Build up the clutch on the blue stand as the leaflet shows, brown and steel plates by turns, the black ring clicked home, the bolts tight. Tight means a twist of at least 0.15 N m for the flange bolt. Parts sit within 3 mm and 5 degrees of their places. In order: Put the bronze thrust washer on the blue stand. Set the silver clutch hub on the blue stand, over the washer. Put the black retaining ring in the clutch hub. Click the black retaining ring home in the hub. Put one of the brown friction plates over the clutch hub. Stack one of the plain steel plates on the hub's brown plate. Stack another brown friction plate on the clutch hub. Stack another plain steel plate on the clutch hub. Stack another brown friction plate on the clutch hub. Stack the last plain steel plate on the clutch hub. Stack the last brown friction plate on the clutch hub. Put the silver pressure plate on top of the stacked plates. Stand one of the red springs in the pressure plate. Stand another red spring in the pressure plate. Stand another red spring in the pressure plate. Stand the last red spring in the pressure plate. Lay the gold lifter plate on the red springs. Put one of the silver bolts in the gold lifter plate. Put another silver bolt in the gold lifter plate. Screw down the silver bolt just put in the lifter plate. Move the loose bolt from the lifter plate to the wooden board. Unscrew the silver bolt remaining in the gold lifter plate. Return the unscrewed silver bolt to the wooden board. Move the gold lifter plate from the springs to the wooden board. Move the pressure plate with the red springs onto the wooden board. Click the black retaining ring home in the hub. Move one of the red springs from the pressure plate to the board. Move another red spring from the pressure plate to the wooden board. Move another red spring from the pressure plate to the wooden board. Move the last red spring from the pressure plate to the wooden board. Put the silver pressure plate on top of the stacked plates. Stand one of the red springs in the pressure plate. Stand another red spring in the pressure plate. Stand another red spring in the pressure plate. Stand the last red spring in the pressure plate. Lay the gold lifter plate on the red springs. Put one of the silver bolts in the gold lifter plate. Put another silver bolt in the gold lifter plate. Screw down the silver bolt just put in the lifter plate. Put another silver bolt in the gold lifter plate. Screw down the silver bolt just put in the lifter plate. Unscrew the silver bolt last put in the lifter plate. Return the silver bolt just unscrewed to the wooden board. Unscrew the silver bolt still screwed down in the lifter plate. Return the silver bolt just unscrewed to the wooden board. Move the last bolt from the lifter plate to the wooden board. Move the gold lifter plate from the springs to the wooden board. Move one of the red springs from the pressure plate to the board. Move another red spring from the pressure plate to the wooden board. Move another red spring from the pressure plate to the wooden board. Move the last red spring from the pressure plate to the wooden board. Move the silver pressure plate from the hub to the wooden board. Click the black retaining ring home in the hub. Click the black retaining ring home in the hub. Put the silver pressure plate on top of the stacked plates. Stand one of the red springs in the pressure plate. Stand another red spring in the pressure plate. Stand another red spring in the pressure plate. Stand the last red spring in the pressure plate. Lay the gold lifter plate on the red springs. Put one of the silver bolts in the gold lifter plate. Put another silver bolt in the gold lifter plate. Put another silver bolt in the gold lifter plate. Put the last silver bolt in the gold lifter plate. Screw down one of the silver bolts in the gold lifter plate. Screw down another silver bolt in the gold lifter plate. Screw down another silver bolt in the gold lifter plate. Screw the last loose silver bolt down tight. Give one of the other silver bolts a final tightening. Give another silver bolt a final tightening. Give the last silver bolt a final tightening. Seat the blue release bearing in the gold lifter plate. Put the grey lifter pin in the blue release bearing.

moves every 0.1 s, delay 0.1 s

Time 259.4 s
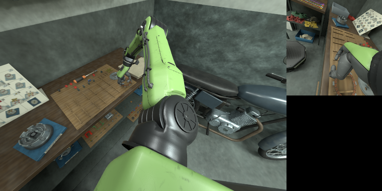C552 R470632380516598489414508450013t518527607i517567610m506544574r490540566e513538355 E434552

Rt498467511i500531507
Rt498476503i501519500
Rt498488499i501508499
Rt498494499
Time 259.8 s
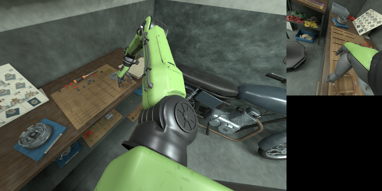C552 R470632380516598489414508450065t516494624i515603624m506544574r490540566e513538355 E434552

Rt499497499
R501500501500501500500t500509501i500495502
R501501502500505501500t500513501i500488501
R501503503500509501500t500514501i500488501
